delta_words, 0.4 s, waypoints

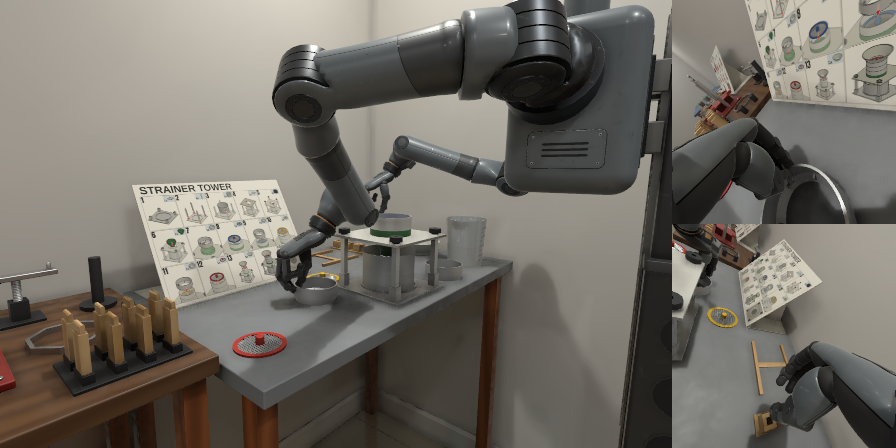R 130 153 1277, 2 100 0, -99 2 -11, 24, tips 17 27 124, 25 67 125, 6 66 124, -13 40 67. L -96 274 856, -1 100 -3, 94 2 34, 0, tips 16 -39 123, 24 -52 124, 6 -53 124, -13 -40 66. Base. Camera 312, 0 15 99, 100 0 0

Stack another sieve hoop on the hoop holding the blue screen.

R right 0 open 1t500500500i500501500m500501500r500500500 L up 34 tipaway 0t507462479i498520490m500517490r500500496 B500500500
